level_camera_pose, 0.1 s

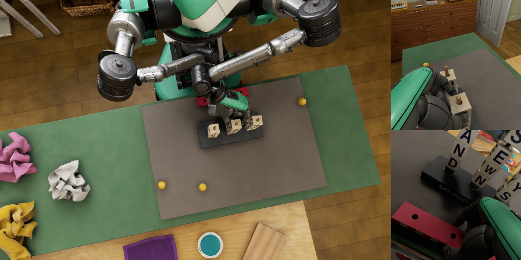R 110 1043 277, 17 98 3, 21 0 -98, 18, tips 15 22 124, 16 67 125, 7 43 69, -10 40 61, -21 40 55. L 135 886 146, 7 85 -52, -99 0 -15, 16, tips 16 -25 124, 16 -66 125, 7 -45 63, -10 -43 55, -22 -42 50. Base. Camera 1865, 0 99 14, 100 0 0
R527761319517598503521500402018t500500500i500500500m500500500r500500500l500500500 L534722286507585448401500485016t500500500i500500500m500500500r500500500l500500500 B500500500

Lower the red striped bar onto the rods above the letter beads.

R527761319517598503521500402004t501511498i501488497m500500498r500500498l500500499 L534724286507585448401500485001t501489498i502512497r500501501
